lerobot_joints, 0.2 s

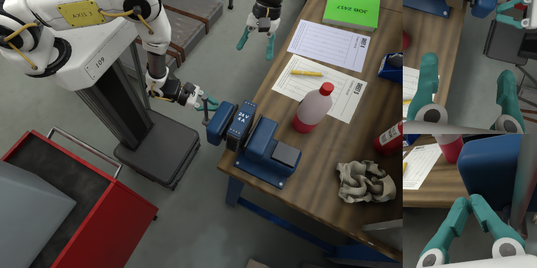R joints -33 77 4 116 19 -85 0, 427 17 107, 92 25 -31, 26 -97 0, 0. L joints 30 41 32 99 2 46 -96, 492 137 269, 0 -37 -93, -100 1 0, 72. Torso joints 862. Camera 631 -352 762, -26 36 -90, 87 49 -6
{"right_j1.pos": -32.7, "right_j2.pos": 76.8, "right_j3.pos": 4.0, "right_j4.pos": 115.5, "right_j5.pos": 19.0, "right_j6.pos": -84.9, "right_j7.pos": 0.3, "right_grip.pos": 0, "left_j1.pos": 29.5, "left_j2.pos": 41.1, "left_j3.pos": 32.2, "left_j4.pos": 99.4, "left_j5.pos": 2.0, "left_j6.pos": 45.9, "left_j7.pos": -95.6, "left_grip.pos": 100, "t1.pos": 862.3}

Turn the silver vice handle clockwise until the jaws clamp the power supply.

{"right_j1.pos": -32.5, "right_j2.pos": 76.2, "right_j3.pos": 3.6, "right_j4.pos": 116.4, "right_j5.pos": 18.5, "right_j6.pos": -85.1, "right_j7.pos": 0.6, "right_grip.pos": 0, "left_j1.pos": 29.6, "left_j2.pos": 41.0, "left_j3.pos": 32.2, "left_j4.pos": 99.5, "left_j5.pos": 2.0, "left_j6.pos": 45.8, "left_j7.pos": -95.6, "left_grip.pos": 100, "t1.pos": 862.3}
